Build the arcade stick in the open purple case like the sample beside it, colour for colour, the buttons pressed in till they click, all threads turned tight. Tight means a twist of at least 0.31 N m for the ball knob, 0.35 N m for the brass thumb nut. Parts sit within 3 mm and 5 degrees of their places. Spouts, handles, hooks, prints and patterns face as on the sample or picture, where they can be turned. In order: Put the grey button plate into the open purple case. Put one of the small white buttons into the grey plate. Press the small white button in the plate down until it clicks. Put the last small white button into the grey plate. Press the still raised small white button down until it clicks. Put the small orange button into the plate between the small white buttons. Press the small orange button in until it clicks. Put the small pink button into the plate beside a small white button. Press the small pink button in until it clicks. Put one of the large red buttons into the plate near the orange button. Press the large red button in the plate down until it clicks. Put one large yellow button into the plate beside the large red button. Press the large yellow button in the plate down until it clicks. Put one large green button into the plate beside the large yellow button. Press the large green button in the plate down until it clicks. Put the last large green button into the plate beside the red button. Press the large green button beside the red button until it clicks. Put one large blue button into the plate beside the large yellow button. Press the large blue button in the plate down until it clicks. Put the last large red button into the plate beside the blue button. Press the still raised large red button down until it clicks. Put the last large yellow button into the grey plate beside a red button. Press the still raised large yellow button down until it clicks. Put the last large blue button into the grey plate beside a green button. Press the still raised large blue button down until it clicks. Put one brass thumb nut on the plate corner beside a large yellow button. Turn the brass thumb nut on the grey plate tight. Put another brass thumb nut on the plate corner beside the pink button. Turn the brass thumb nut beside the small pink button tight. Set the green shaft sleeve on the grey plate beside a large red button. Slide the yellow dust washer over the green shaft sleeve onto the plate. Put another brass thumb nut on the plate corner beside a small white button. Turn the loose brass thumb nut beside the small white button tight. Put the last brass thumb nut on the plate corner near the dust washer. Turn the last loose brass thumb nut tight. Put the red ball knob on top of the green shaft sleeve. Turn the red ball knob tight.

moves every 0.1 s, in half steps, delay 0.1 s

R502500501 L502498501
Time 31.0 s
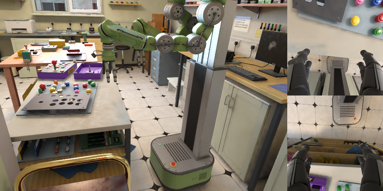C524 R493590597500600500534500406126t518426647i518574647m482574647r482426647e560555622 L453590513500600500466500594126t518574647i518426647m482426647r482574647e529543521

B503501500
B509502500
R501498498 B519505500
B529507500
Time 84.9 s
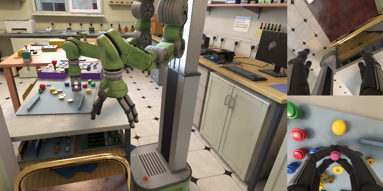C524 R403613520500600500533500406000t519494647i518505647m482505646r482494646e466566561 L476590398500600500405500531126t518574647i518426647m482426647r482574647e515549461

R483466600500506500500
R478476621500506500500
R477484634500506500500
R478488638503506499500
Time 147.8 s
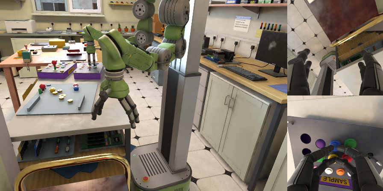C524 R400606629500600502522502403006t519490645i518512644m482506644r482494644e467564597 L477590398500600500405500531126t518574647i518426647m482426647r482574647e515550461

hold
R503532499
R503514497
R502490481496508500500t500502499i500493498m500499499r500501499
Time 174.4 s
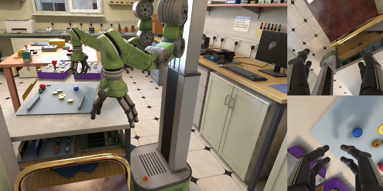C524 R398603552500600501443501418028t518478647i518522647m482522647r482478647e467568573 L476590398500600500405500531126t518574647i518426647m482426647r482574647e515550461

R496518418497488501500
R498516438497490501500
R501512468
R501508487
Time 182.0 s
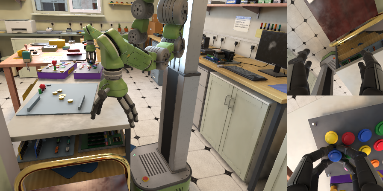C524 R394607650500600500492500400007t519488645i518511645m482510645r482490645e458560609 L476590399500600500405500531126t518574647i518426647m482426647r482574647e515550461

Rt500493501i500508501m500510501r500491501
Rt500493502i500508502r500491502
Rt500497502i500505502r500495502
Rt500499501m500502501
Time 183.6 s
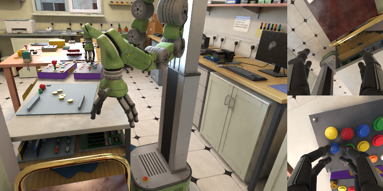C524 R391605650500600500492500400018t519483647i518517647m482518647r482483647e456558609 L476590399500600500405500531126t518574647i518426647m482426647r482574647e515550461

R496498500t500505500m500495500r500505500
Rt500503499i500495498m500494498r500505498
R503502499t500501500i500499500m500498500r500502500
R503506499
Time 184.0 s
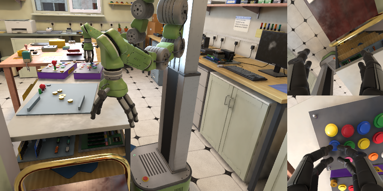C524 R390605650500600500492500400008t519488646i518511646m482511646r482488646e454557610 L476590399500600500405500531126t518574647i518426647m482426647r482574647e515550461

R503514499
R502522501m500499500
R502530501t500504499i500496499m500494498r500506498
R502538501t500508497i500491497m500489495r500511495
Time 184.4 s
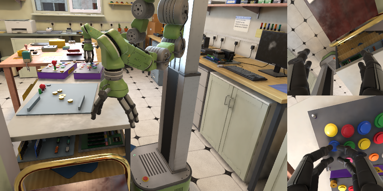C524 R390606650499600500492500400008t519487646i518511645m482512647r482488647e454558610 L477590398500600500405500531126t518574647i518426647m482426647r482574647e515550461

R502544501t500509496i500488496m500488494r500512494
R501546503m500491496
R501548503m500493497r500507497
hold
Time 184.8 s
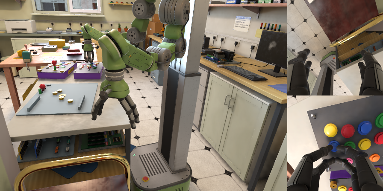C524 R390606650500600501492501400008t519487646i518511643m482506644r482494644e453558610 L477590398500600500405499531126t518574647i518426647m482426647r482574647e515550461

hold
R502528501
R502512496i500489498
R497494472497496501500t500505498i500495500m500499499r500500499
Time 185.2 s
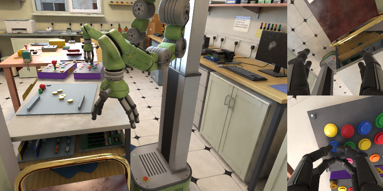C524 R390606650501600501492501400008t519487646i518511643m482506644r482494644e453557610 L477590398500600500405500531126t518574647i518426647m482426647r482574647e515550461

R491478440499492502500t500496500i500506502m500510502r500490502
R486476396498490504500t499491500i500519504m500518503r500482503
R480480363498488504500t499499498m500518503r500483503
R482488355499486502500i500512502
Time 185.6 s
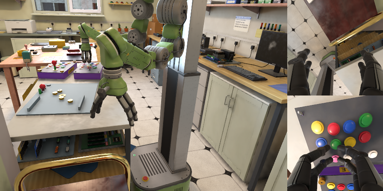C524 R387604636500600500497500400022t519479647i518517646m482517646r482483646e455558605 L476589399500600500405500531126t518574647i518426647m482426647r482574647e515550461

R481494357500484500500t500498500r500495500
R478498362498484499500m500502500
R478500364498484499500
R478498364497486501500
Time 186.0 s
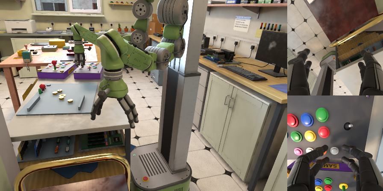C524 R383602606500600501509501400034t519475647i518525647m482525647r482476647e456560592 L476590398500600500405500531126t518574647i518426647m482426647r482574647e515550461

R478498362497486501500
R479500361498484499500
R479502361498484499500
R479506361497486501500
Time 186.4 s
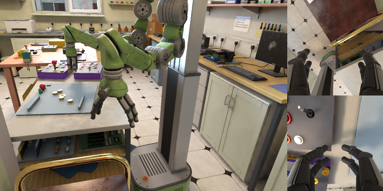C524 R378603578501600501519501402034t519475647i518525647m482525647r482475646e453561582 L476590398500600500405500531126t518574647i518426647m482426647r482574647e515550461

R478508362497486501500
R480508365497484501500
R480508363499484502500
R480510363499486502500
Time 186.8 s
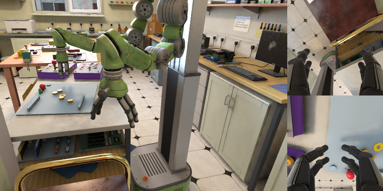C524 R374604549501600501530500405034t519475647i518525647m482525647r482475646e447559570 L476590398500600500405500531126t518574647i518426647m482426647r482574647e515550461

R480510365497486501500
R480508378497486501500
R483506397497488501500
R488506421497490501500
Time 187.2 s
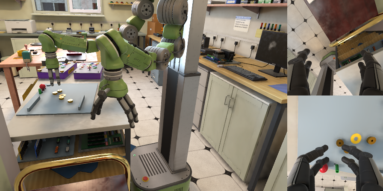C524 R370607522501600501539501408034t519475647i518525647m482525647r482475646e440553556 L476590398500600500405500531126t518574647i518426647m482426647r482574647e515550461

R490506441
R494506469498496504500
R497506492
hold
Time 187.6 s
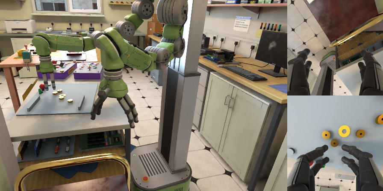C524 R368608511500600501543501410034t519475647i518525647m482525647r482475646e436546548 L476590398500600500405500531126t518574647i518426647m482426647r482574647e515550461

hold
R501498503
hold
hold
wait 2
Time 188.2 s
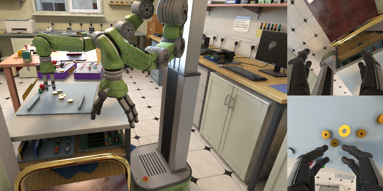C524 R368609511500600500543500410034t519475647i518525647m482525647r482475646e436546548 L476590398500600500405500531126t518574647i518426647m482426647r482574647e515550461

hold
R501498507
hold
hold
R503498503
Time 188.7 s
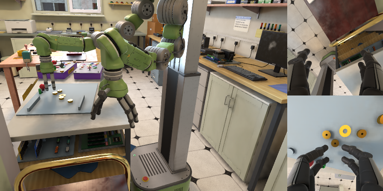C524 R368609512500600500543500410034t519475647i518525647m482525647r482475646e436547549 L476590398500600500405500531126t518574647i518426647m482426647r482574647e515550461

hold
R503500503
R503508503
R503518503
R501526503
R501530503
